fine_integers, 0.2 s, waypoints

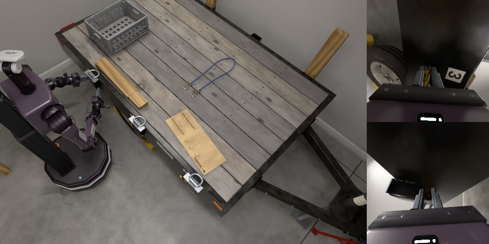R 438 144 635, 68 71 17, 25 -1 -97, 18. L 437 305 636, 92 -18 -34, 34 1 94, 18. Base. Camera 83 -1109 2246, 35 33 -88, 73 -68 4
43838,14366,63470,-13841,4101,-7907,1841,43662,30542,63646,15082,13379,8658,1807,0,0,0

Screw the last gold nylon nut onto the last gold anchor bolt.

43835,14313,63576,-14682,5876,-6340,36,43706,30448,63491,13031,10993,10602,9,6,-3,-1
